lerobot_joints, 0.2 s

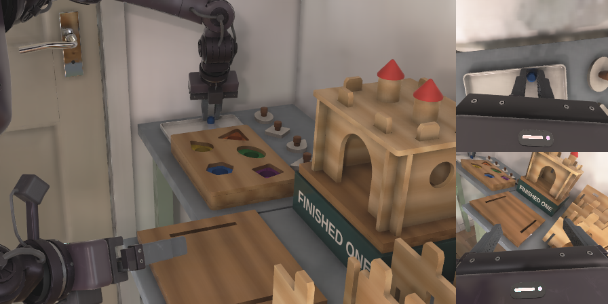R joints 11 86 -47 137 -1 8 -150, 391 -86 188, 44 85 -30, 85 -29 43, 110. L joints -40 81 25 71 -72 -25 -2, 272 727 26, -15 36 -92, 92 39 0, 18. Torso joints 721. Base. Camera 631 -692 629, -20 88 -43, 97 22 1
{"right_j1.pos": 11.2, "right_j2.pos": 86.2, "right_j3.pos": -47.4, "right_j4.pos": 136.7, "right_j5.pos": -0.9, "right_j6.pos": 8.5, "right_j7.pos": -149.8, "right_grip.pos": 100, "left_j1.pos": -40.4, "left_j2.pos": 80.8, "left_j3.pos": 25.0, "left_j4.pos": 70.9, "left_j5.pos": -71.8, "left_j6.pos": -24.6, "left_j7.pos": -1.8, "left_grip.pos": 16, "t1.pos": 720.6, "forward.pos": 0.0, "left.pos": 0.0, "turn_left.pos": 0.0}

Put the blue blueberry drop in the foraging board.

{"right_j1.pos": 11.2, "right_j2.pos": 86.2, "right_j3.pos": -47.4, "right_j4.pos": 136.7, "right_j5.pos": -0.9, "right_j6.pos": 8.5, "right_j7.pos": -149.8, "right_grip.pos": 100, "left_j1.pos": -40.4, "left_j2.pos": 80.9, "left_j3.pos": 24.7, "left_j4.pos": 70.8, "left_j5.pos": -71.7, "left_j6.pos": -24.4, "left_j7.pos": -1.8, "left_grip.pos": 14, "t1.pos": 720.6, "forward.pos": 0.0, "left.pos": 0.0, "turn_left.pos": 0.0}
